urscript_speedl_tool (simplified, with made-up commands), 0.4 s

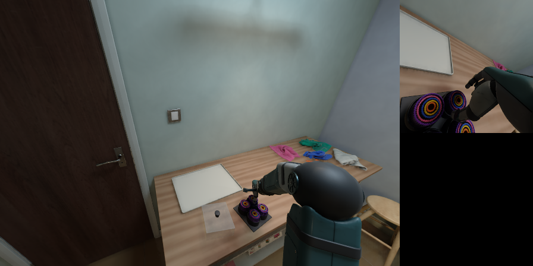R 310 662 528, 1 100 2, 28 -2 96, 42, tips 15 8 125, 15 85 126, 6 43 74. Base. Camera 1530, 0 44 90, 100 0 0

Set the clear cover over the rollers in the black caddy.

speedl(in_tool([0.116, -0.099, -0.098, 0.01, 0.01, -0.24]), a=5)
rq_move(144)
set_thumb([0.000, 0.000, 0.000])
set_index([0.000, 0.000, 0.000])
set_middle([0.000, 0.000, 0.000])
set_base([0.000, 0.000, 0.000])
